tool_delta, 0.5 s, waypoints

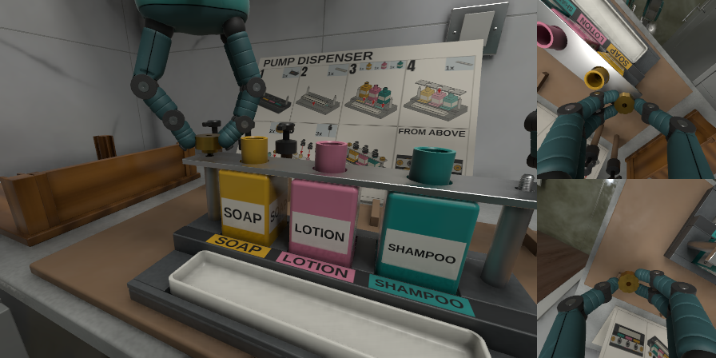R 269 55 193, 1 100 0, -99 1 -10, 19, tips 0 -17 145, 12 19 147, -12 18 146. L -60 28 238, 1 100 0, -96 1 -28, 19, tips 0 18 145, 12 -18 146, -12 -19 146. Base. Head 4 17. Camera 166, 0 30 95, 100 0 0

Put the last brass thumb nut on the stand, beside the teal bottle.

R516549475499500394485t500511496i500490497m500493497 L499501500499499500485t500489496i500509498m500511496 B500500500
